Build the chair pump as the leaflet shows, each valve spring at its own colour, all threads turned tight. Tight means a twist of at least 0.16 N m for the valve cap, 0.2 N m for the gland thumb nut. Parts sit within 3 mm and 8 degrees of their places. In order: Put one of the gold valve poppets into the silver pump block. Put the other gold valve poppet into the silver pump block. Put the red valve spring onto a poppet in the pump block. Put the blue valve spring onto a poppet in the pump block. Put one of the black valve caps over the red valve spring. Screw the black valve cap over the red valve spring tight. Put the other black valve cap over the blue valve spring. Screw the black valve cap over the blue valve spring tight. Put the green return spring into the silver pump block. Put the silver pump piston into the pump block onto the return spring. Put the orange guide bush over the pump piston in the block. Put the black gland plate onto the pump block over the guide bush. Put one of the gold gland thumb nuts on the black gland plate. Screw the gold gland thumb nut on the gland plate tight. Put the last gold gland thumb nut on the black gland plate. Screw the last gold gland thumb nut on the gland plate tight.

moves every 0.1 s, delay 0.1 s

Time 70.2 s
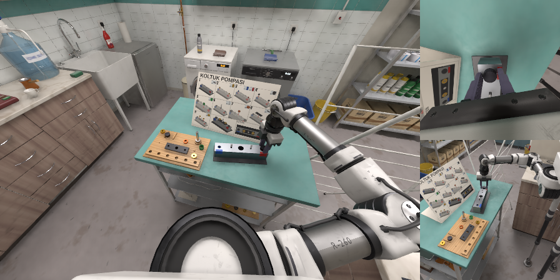C549 R562631350500600500526500403033e589578265

R500500500500435500500
R500500500501436500500
R500500500501436500500
R500500500500436500500
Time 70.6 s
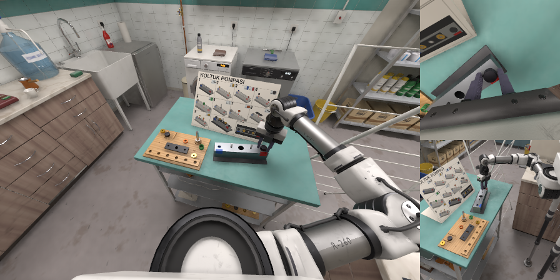C549 R562631350500600500592500460033e589578265

R500500500500436500500
R500500500500436500500
R500500500500436500500
R500500500500436500500
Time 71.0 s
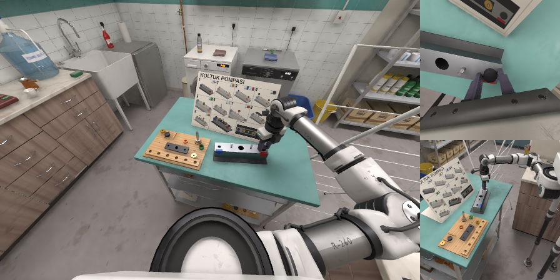C549 R562631350500600500588500547033e589577265

R500500500500436500500
R500500500500436500500
R500500500500436500500
R500500500500436500500
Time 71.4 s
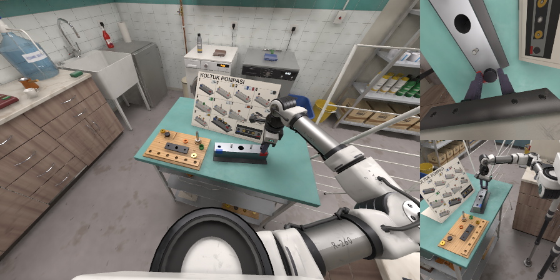C549 R562631350500600500518500598033e589577265

R500500500500436501500
R500500500500436501500
R500500500500436500500
R500500500501436500500
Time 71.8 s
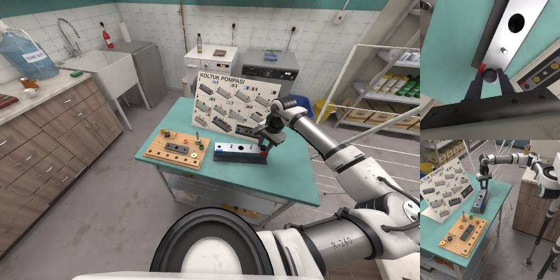C549 R562631350500600500435500576033e589577265

R500500500500449500500
R500500500500473500500
hold
hold
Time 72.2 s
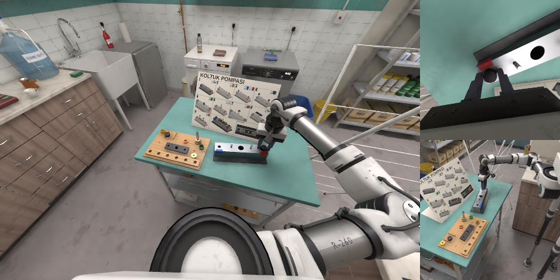C549 R562631350500600500404500528033e589577265

hold
R500500500500500500467
hold
hold
hold
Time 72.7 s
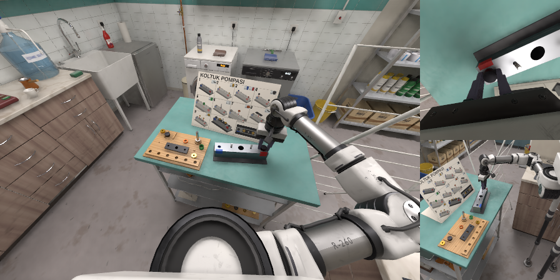C549 R562631350500600500404500528027e589577265

hold
hold
R500500500500514500500
R500500500500538500500
R500500500500556500500
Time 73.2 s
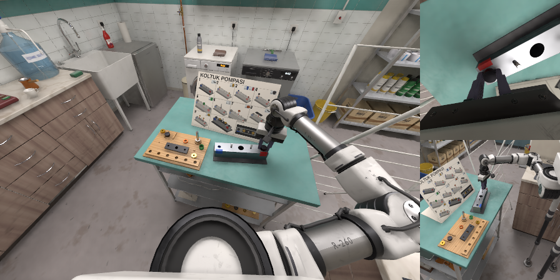C549 R562631350500600500408500540026e589577265

R500500500500563500500
R500500500500564500500
R500500500500564500500
R500500500500564500500
